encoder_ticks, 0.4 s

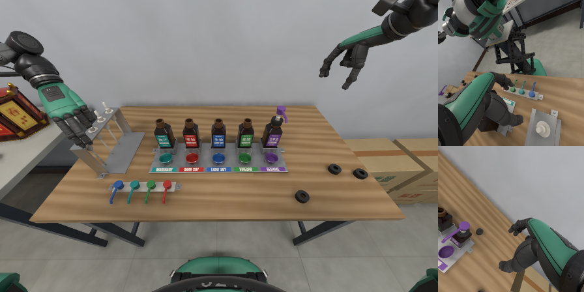R joints 121 66 -100 86 94 -67 9, 580 -353 330, 0 1 -100, 98 20 0, 72, tips 15 3 124, 24 90 126, 6 90 126, -10 40 66, -21 39 59. L joints 115 60 -115 66 130 -112 -128, 446 406 221, -1 0 -100, 72 69 0, 72, tips 15 -3 125, 24 -90 126, 7 -90 126, -10 -40 66, -21 -39 59. Torso joints 264. Base. Head 0 41. Camera 129 0 517, 68 0 -74, 0 -100 0
3429,2797,911,3030,3119,1280,2156,72,15,3,124,24,90,126,6,90,126,-10,40,66,-21,39,59,3361,2729,741,2800,3532,779,597,72,15,-3,125,24,-90,126,7,-90,126,-10,-40,66,-21,-39,59,264,0,0,2048,2047,2519

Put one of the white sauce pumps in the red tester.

3426,2796,910,3029,3118,1283,2156,72,15,4,124,24,91,126,6,91,126,-10,40,66,-21,39,59,3371,2783,736,2733,3597,902,832,71,15,-4,125,24,-90,126,7,-90,126,-10,-40,66,-21,-39,59,265,0,0,2048,2047,2519
